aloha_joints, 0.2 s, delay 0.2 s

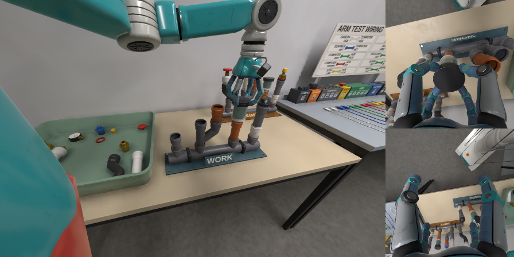R joints 107 40 -79 79 -69 95 151, 487 -100 464, 0 0 -100, 0 100 0, 126, tips 0 -73 123, 72 0 123, 0 72 123, -72 0 123. L joints 66 38 -53 74 71 -96 43, 551 222 243, 1 1 -100, -100 0 -1, 51, tips 0 31 122, 33 0 122, 0 -33 122, -31 0 123. Torso joints 524. Base. Head 43 33. Camera 142 60 398, 61 57 -55, 68 -73 0
[1.151, 0.667, -0.929, 1.290, 1.243, -1.678, 0.755, 0.40, 0.000, 0.031, 0.122, 0.033, 0.000, 0.122, 0.000, -0.033, 0.122, -0.031, 0.000, 0.123, 1.868, 0.698, -1.371, 1.370, -1.205, 1.663, 2.644, 1.00, 0.000, -0.073, 0.123, 0.072, 0.000, 0.123, 0.000, 0.072, 0.123, -0.072, 0.000, 0.123, 0.524, 0.000, 0.000, 0.000, 0.749, 0.579]

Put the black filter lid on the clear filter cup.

[1.179, 0.688, -0.993, 1.289, 1.290, -1.636, -0.092, 0.29, 0.000, 0.007, 0.112, -0.002, -0.001, 0.105, 0.003, 0.001, 0.106, 0.002, -0.001, 0.107, 1.868, 0.698, -1.371, 1.372, -1.205, 1.663, 2.645, 1.00, 0.000, -0.073, 0.123, 0.072, 0.000, 0.123, 0.000, 0.072, 0.123, -0.072, 0.000, 0.123, 0.524, 0.000, 0.000, 0.000, 0.749, 0.579]
